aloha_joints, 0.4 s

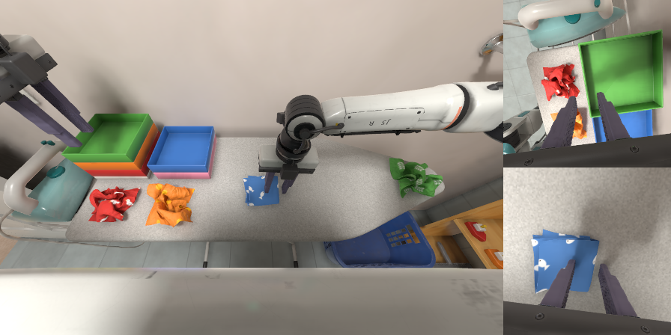R joints 91 30 -102 113 -93 75 -97, 381 -72 895, 0 7 -100, 0 -100 -7, 42. L joints 114 70 -96 101 -79 105 -58, 420 390 1078, 0 0 -100, 100 -1 0, 36. Torso joints 385. Base. Head 0 55. Camera 142 0 1344, 57 0 -82, 0 -100 0
[1.982, 1.225, -1.672, 1.765, -1.377, 1.825, -1.019, 0.28, 1.586, 0.528, -1.778, 1.978, -1.628, 1.313, -1.689, 0.32, 0.385, 0.000, 0.000, 0.000, 0.001, 0.959]

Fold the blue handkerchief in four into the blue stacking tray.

[1.982, 1.225, -1.672, 1.765, -1.377, 1.826, -1.019, 0.28, 1.578, 0.527, -1.772, 1.978, -1.633, 1.298, -1.687, 0.19, 0.385, 0.000, 0.000, 0.000, -0.001, 0.958]
